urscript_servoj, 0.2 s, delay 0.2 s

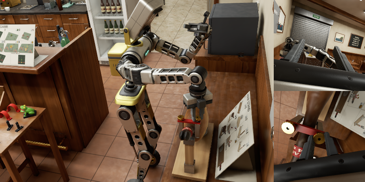R joints 121 53 -118 41 -76 103 -137, 484 -539 376, 0 1 -100, 85 53 0, 25. L joints 63 -2 -22 91 117 -56 144, 403 -86 620, -25 -88 40, -96 28 1, 70. Torso joints 472. Base. Camera 590 -1496 1122, -31 79 -53, 95 29 -11
servoj([2.1203, 0.9266, -2.0585, 0.7205, -1.3249, 1.7938, -2.3834]) # right
rq_move(197) # right
servoj([1.0992, -0.0268, -0.3877, 1.5860, 2.0391, -0.9714, 2.5179]) # left
rq_move(93) # left
set_torso([0.472])
set_base([0.000, 0.000, 0.0000])

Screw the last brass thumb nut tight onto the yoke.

servoj([2.1141, 0.9323, -2.0574, 0.7270, -1.3245, 1.7862, -2.3818]) # right
rq_move(220) # right
set_base([0.000, 0.000, -0.0001])
